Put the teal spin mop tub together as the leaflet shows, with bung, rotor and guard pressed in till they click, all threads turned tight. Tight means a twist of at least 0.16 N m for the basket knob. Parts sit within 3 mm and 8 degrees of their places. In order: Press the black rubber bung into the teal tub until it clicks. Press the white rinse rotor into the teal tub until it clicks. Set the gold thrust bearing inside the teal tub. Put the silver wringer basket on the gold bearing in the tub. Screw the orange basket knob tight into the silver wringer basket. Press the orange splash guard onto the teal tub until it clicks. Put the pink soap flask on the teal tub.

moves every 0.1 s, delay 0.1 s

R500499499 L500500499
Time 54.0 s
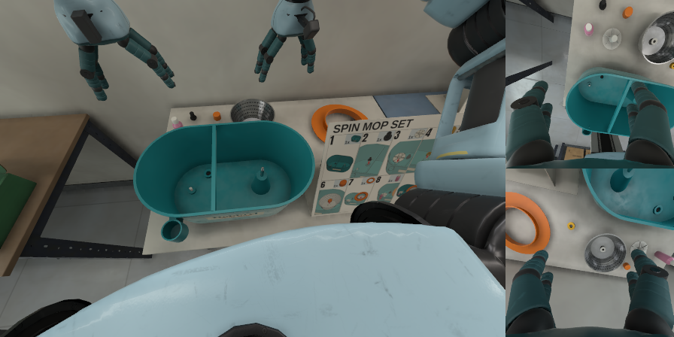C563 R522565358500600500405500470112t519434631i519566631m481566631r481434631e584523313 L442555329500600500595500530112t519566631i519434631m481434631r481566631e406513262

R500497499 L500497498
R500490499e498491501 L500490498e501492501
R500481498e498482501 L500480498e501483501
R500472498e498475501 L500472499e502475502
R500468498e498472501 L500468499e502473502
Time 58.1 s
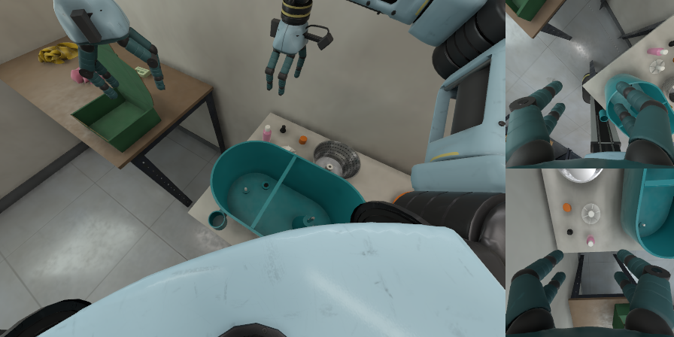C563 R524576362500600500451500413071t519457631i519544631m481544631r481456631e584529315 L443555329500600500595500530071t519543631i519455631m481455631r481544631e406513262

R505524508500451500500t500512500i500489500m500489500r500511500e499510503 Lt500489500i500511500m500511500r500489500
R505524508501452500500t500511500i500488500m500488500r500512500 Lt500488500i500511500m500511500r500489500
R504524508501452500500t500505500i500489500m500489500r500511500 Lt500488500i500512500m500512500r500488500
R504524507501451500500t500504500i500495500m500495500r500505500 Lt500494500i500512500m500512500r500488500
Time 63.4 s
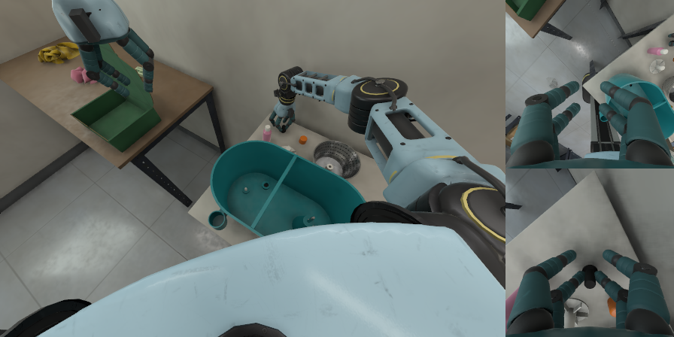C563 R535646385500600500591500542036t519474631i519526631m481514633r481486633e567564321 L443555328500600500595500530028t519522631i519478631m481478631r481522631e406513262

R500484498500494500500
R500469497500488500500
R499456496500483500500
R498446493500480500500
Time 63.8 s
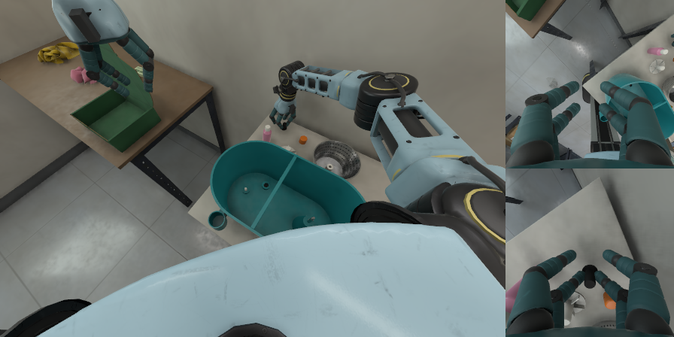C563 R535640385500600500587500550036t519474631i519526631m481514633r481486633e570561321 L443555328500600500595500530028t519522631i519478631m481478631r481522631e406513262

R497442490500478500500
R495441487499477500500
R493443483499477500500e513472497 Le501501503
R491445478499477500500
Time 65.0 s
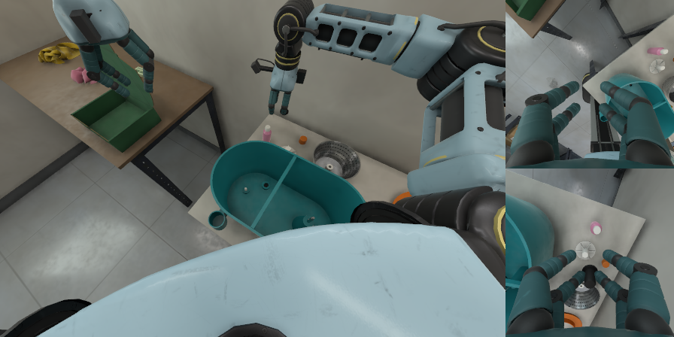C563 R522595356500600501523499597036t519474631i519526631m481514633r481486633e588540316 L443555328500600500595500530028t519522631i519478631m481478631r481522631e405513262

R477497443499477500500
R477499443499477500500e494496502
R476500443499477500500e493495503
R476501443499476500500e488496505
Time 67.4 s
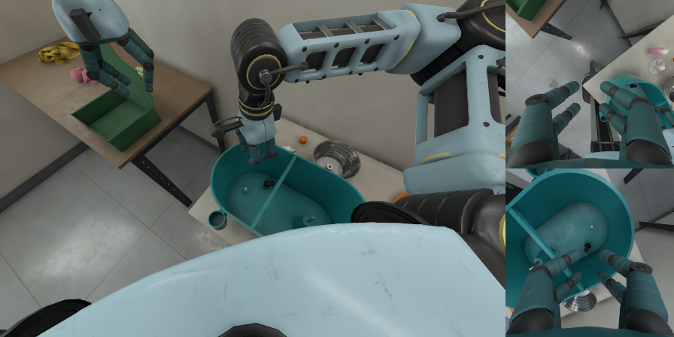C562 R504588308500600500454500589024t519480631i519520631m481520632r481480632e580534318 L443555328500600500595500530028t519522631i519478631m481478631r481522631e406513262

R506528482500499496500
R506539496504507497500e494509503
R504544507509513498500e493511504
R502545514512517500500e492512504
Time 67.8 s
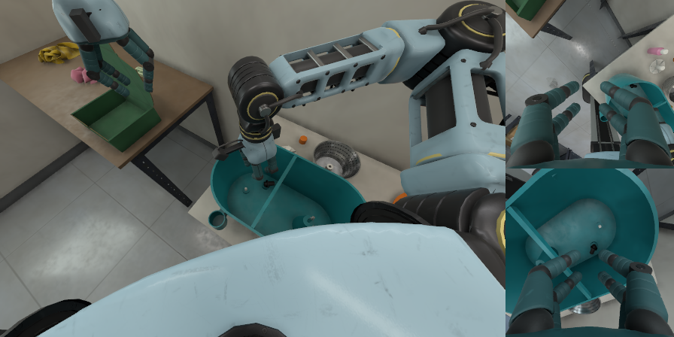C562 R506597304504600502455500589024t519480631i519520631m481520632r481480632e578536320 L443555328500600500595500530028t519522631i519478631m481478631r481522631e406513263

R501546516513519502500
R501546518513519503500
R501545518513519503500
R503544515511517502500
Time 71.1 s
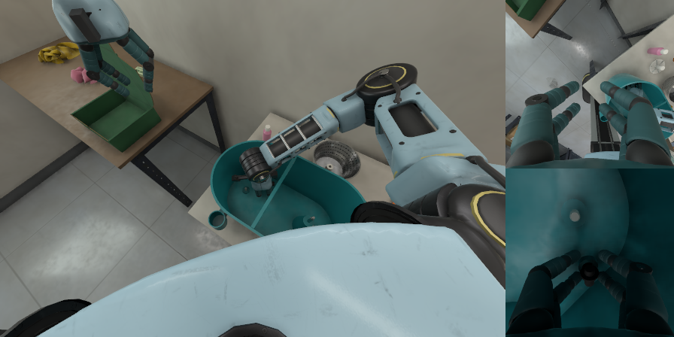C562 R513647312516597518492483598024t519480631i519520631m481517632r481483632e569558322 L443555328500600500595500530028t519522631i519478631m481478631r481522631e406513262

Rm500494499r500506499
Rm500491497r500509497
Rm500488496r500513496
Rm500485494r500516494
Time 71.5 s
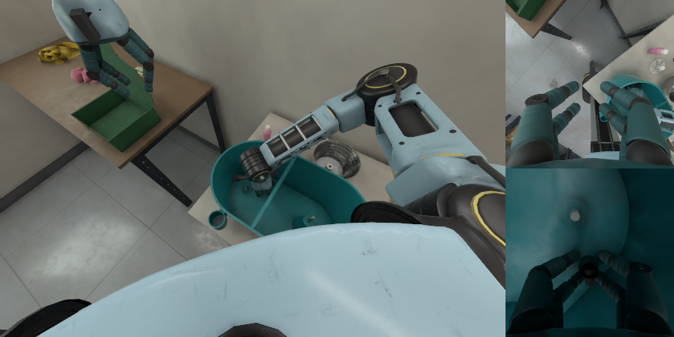C562 R513646312516597518492483598024t519480631i519520631m481514632r481485632e569558322 L443555328500600500595500530028t519522631i519478631m481478631r481522631e406513263

Rm500483493r500519492
Rm500482492r500520492
Rm500481491
hold
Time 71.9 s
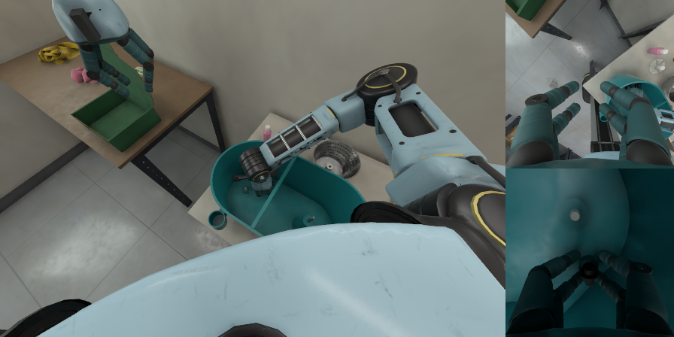C562 R513646312516597518492483598024t519480631i519520631m481513632r481486632e569558322 L443555328500600500595500530028t519522631i519478631m481478631r481522631e406513263

hold
R499492498
R497482496501501501500
R493466495501506503500
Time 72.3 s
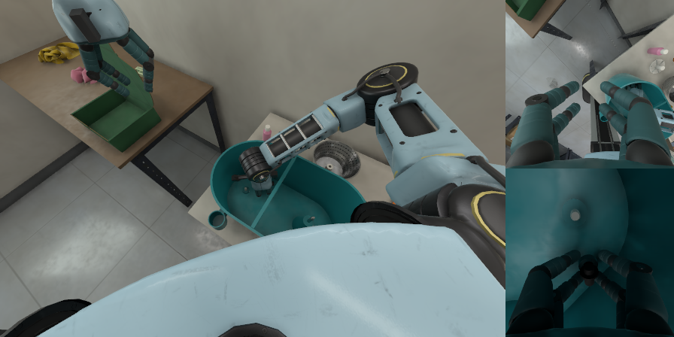C562 R513645312516597518492483598024t519480631i519520631m481513632r481485633e569558322 L443555328500600500595500530028t519522631i519478631m481478631r481522631e406513262

R488454495502514507500
R482450496503525513500e508482499
R477450499504535518500e509483499
R475452501503541521500
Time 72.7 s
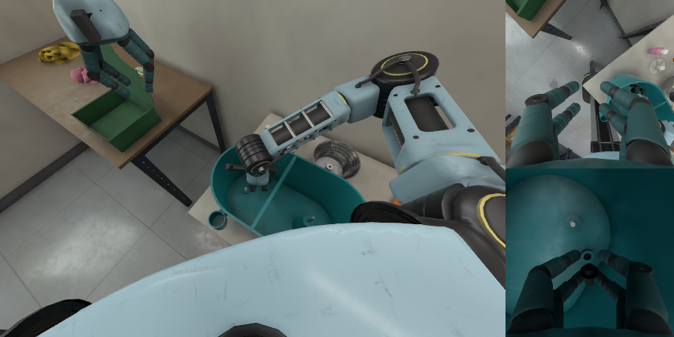C562 R508631311509598518513481597024t519480631i519520631m481513632r481485633e572553322 L443555328500600500595500530028t519522631i519478631m481478631r481522631e406513262

R474453502502544523500
R474452504501544523500
R475452505499544523500
R479455509498544522500
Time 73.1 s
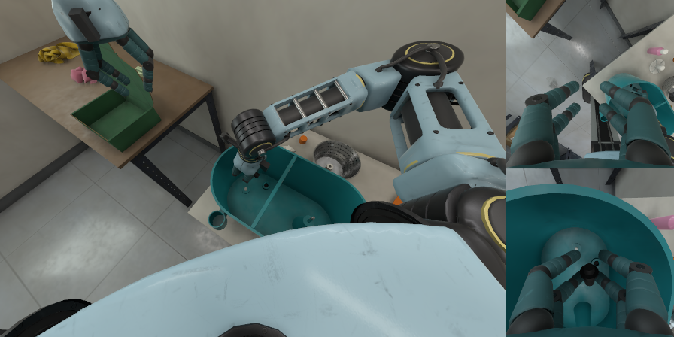C562 R499614312493598520563489576024t519480631i519520631m481513632r481485633e575548322 L443555328500600500595500530028t519522631i519478631m481478631r481522631e406513262

R483459513496543521500
R490468517495541518500
R496476520494540515500
R502484522493540513500
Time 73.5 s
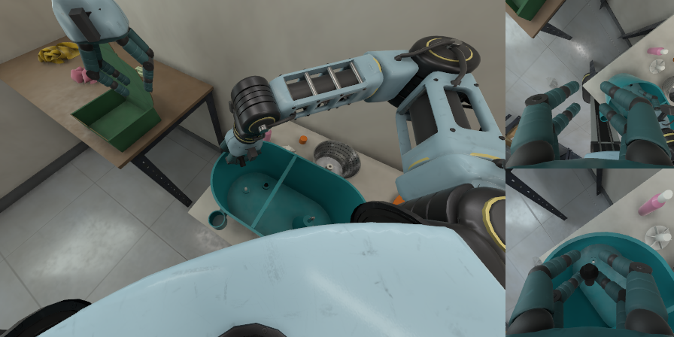C562 R493600317480595522593511536024t519480631i519520631m481513632r481485633e578546321 L443555328500600500595500530028t519522631i519478631m481478631r481522631e406513263

R506490524491541511500e512501496
R509495526490543510500e511502496
R510498527489545510500e510503496
R511500527488546510500e509505496
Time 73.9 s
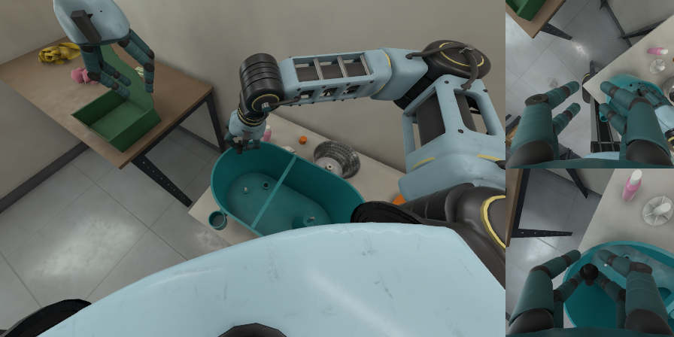C562 R495598326479595522596525485024t519480631i519520631m481513632r481485633e582547319 L443555328500600500595500530028t519522631i519478631m481478631r481522631e405513262

R511500527488547510500e509505496
R511500528488547510500e507504497
R510500528488547510500
R510500530488547509500
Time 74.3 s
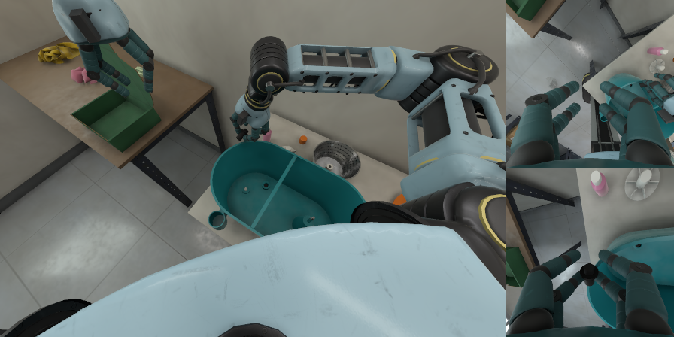C563 R498597336479596519568528433024t519480631i519520631m481513632r481485633e586548318 L443555328500600500595500530028t519522631i519478631m481478631r481522631e406513262

R512501534489546509500
R516504540491542506500
R520511543493536503500
R521524534493527499500
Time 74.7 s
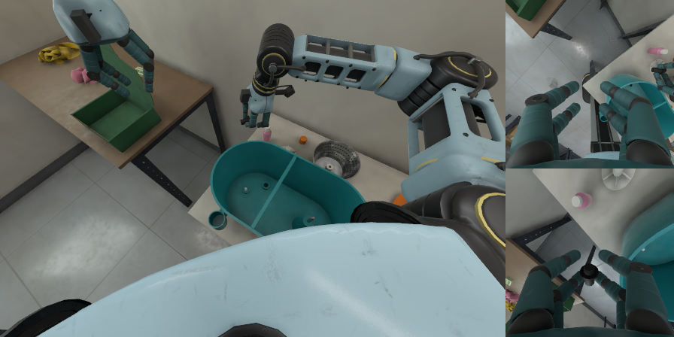C562 R503599348480596517521521405024t519480631i519520631m481513632r481485633e587550317 L443555328500600500595500530028t519522631i519478631m481478631r481522631e405513262

R521538520492518497500
R518550501490510495500
R516557487489506494500
R514559479488504493500
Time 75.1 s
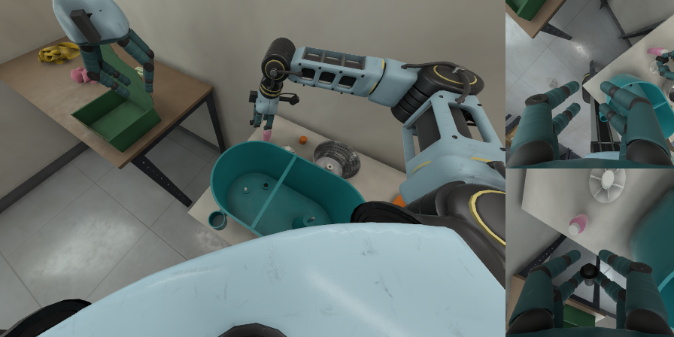C563 R510612354487599510501510400024t519480631i519520631m481513632r481485633e587554317 L443555328500600500595500530028t519522631i519478631m481478631r481522631e405513262

R513560476487504493500e492518501
R511555477488504493500
R509548481490504495500
R506536487494502497500
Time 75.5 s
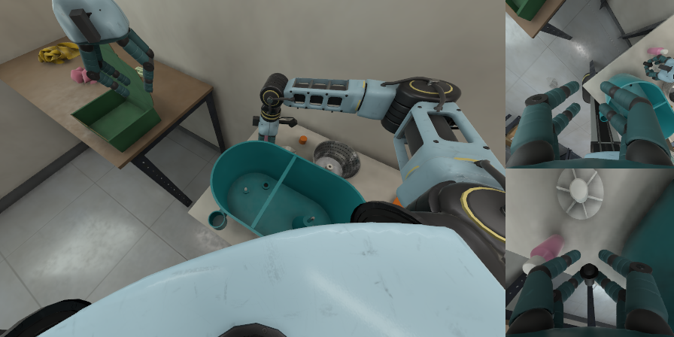C563 R514633347495600495496495400024t519480631i519520631m481513632r481485633e585561317 L443555328500600500595500530028t519522631i519478631m481478631r481522631e405513262

R503525493
R501513497
R501506498
hold
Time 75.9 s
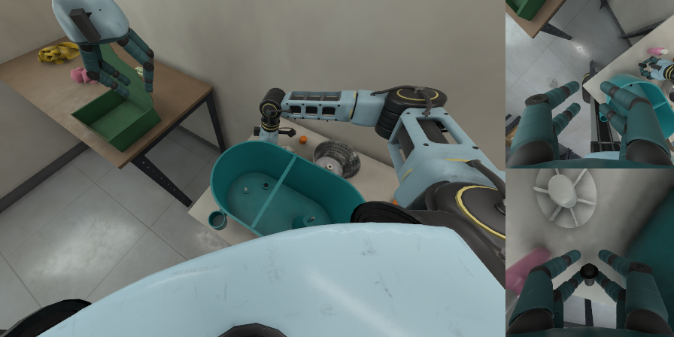C563 R515641345497600491494491401024t519480631i519520631m481513632r481485633e583565317 L443555328500600500595500530028t519522631i519478631m481478631r481522631e405513262

hold
hold
R500504500500500499500
R500509500
R500514500500501499500
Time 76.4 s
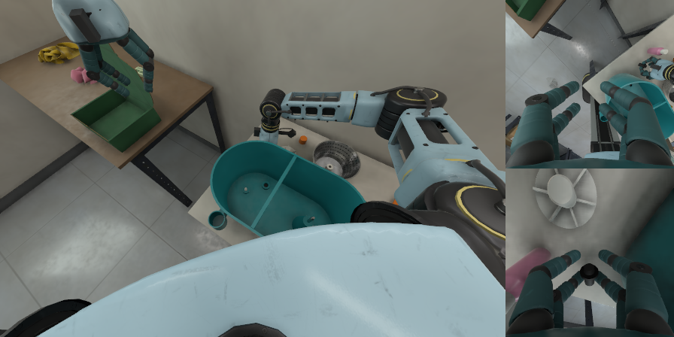C563 R516642345497600491494491401024t519480631i519520631m481513632r481485633e583565317 L443555328500600500595500530028t519522631i519478631m481478631r481522631e405513262

R499515499
R499514499
R500511499500500499500
hold
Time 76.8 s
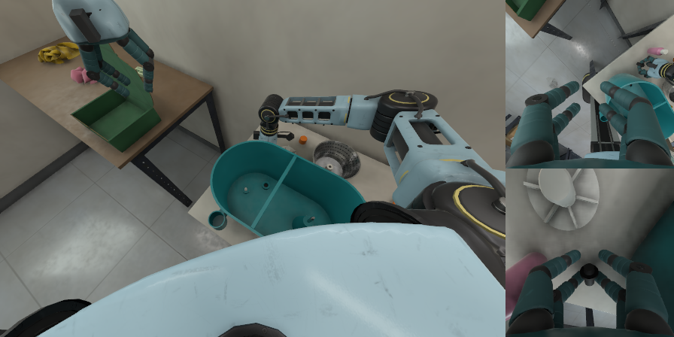C563 R515647345498600491494491401024t519480631i519520631m481513632r481485633e581567317 L443555328500600500595500530028t519522631i519478631m481478631r481522631e406513262

R500503499
R500501499501500500500
hold
hold
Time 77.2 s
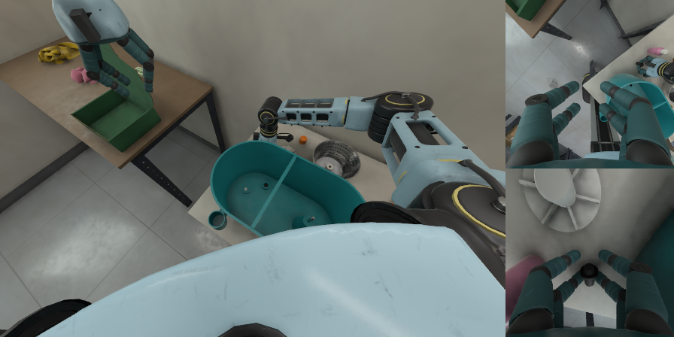C562 R515649345499600491494491401024t519480631i519520631m481513632r481485633e581568317 L443555328500600500595500530028t519522631i519478631m481478631r481522631e405513262

hold
R500500499m500512500r500487500
Rm500510499r500489499
Rm500509498
Rm500510499r500491499
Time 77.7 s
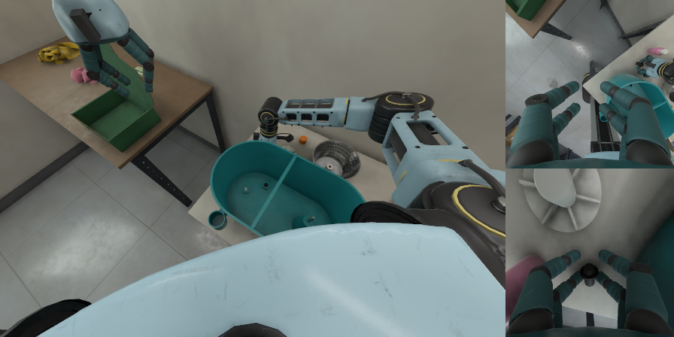C562 R516649345499600492494492401024t519480631i519520631m481518631r481480632e581568317 L443555328500600500595500530028t519522631i519478631m481478631r481522631e406513262

Rm500505500r500498499
Rm500502501r500501500
Rm500499501
Rr500502500
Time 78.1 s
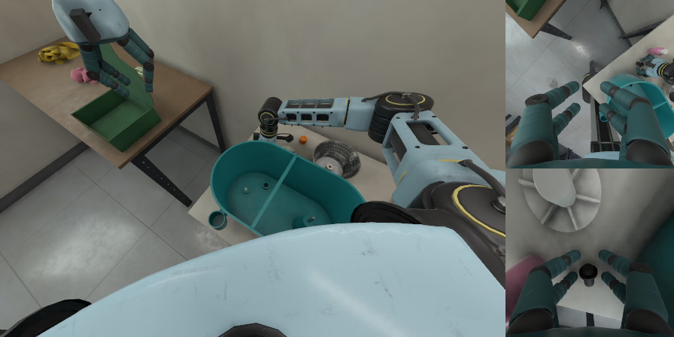C562 R516649345499600492494492401024t519480631i519520631m481525631r481474631e581568317 L443555328500600500595500530028t519522631i519478631m481478631r481522631e405513262

hold
hold
hold
R500492499
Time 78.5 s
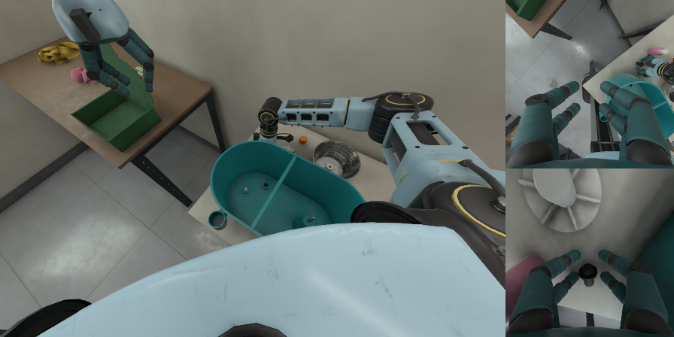C563 R516649345499600492494492401024t519480631i519520631m481524631r481476632e581568317 L443555328500600500595500530028t519522631i519478631m481478631r481522631e406513262

R500483499
R500466499
R500452500
R500442499
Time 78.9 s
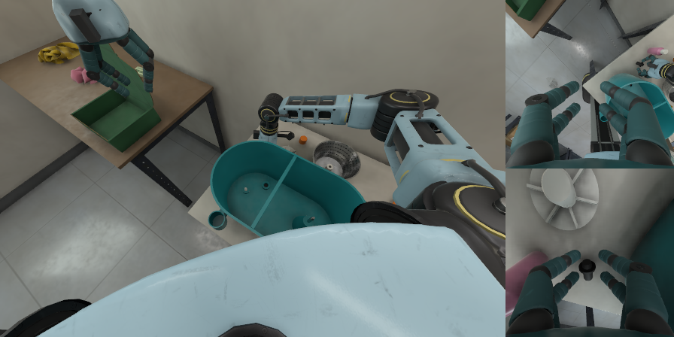C563 R515644345499600492493492401024t519480631i519520631m481524631r481476631e582566317 L443555328500600500595500530028t519522631i519478631m481478631r481522631e406513262

R500437499
R500435499
R500435499
R500440499
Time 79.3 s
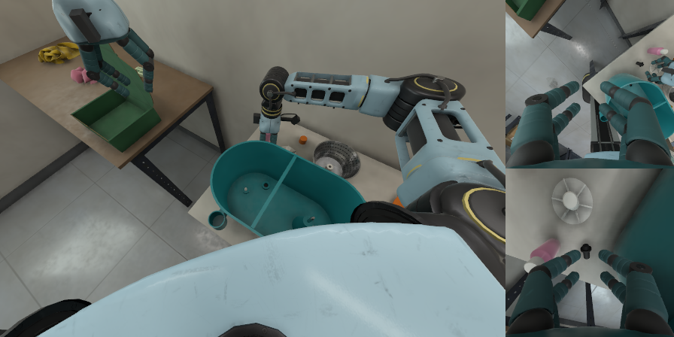C563 R515623345498600492493492401024t519480631i519520631m481524631r481476631e585558317 L443555328500600500595500530028t519522631i519478631m481478631r481522631e405513262

R500447499
R500460499
R500473499
R500485499e497490502
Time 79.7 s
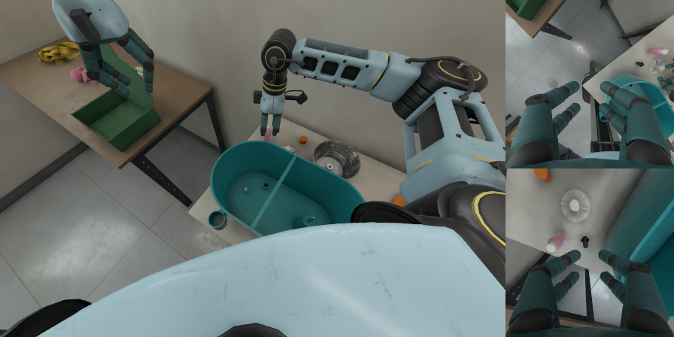C562 R516604345498600492493492401024t519480631i519520631m481524631r481476631e586552318 L443555328500600500595500530028t519522631i519478631m481478631r481522631e406513262

Re498493501
hold
hold
hold
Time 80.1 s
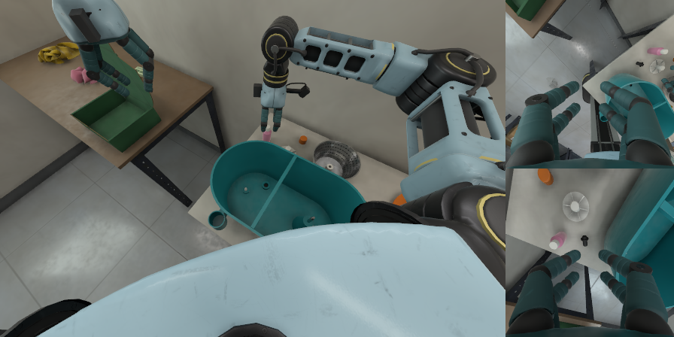C563 R516601345499600492494492401024t519480631i519520631m481524631r481476631e586549318 L443555328500600500595500530028t519522631i519478631m481478631r481522631e406513262

B500500497
B498498489
B496497477
B494495465
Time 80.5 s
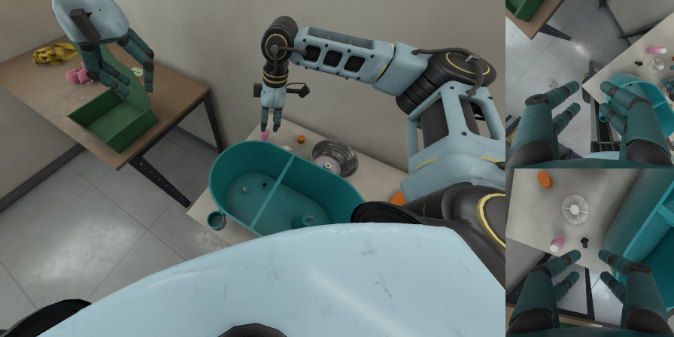C563 R516601345499600492494492401024t519480631i519520631m481524631r481476631e586549318 L443555328500600500595500530028t519522631i519478631m481478631r481522631e406513261

B492494453
B491493444
B490492436
B488491431
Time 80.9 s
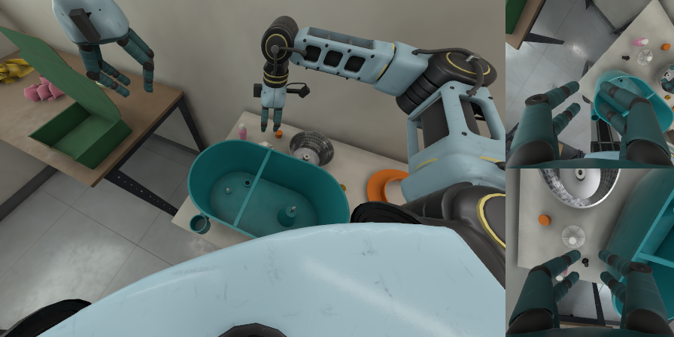C563 R516601345499600492494492401024t519480631i519520631m481524631r481476631e583549320 L443555328500600500595500530028t519522631i519478631m481478631r481522631e404513260

B487491427
B487491424
B487491424
B488491427
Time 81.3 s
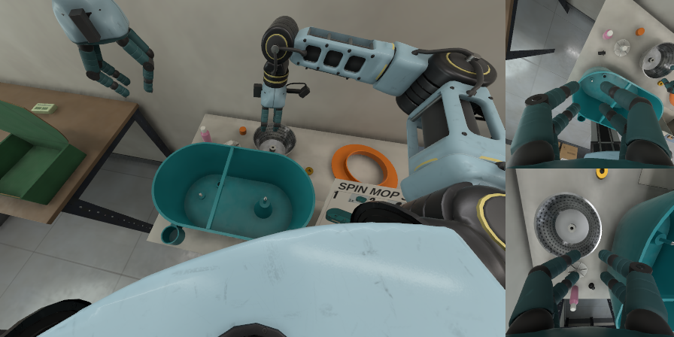C563 R516601345498600492494492401024t519480631i519520631m481524631r481476631e582549320 L443555328500600500595500530028t519522631i519478631m481478631r481522631e403513260

B489491432
B490492438
B491493446
B492495456
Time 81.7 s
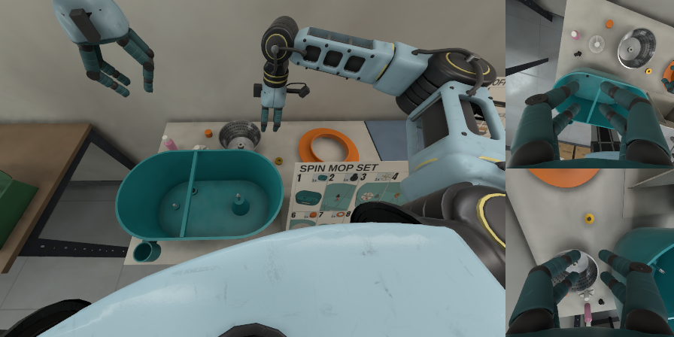C563 R515601345498600492494492401024t519480631i519520631m481524631r481476631e583549319 L443555328500600500595500530028t519522631i519478631m481478631r481522631e404513260

B494496467
B497497479
B499499491
hold
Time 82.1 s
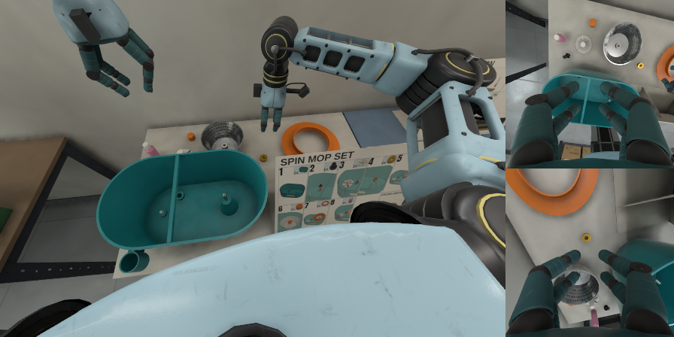C562 R515601345498600492494492401024t519480631i519520631m481524631r481476631e585550318 L442555329500600500595500530028t519522631i519478631m481478631r481522631e405513262

hold
hold
hold
hold
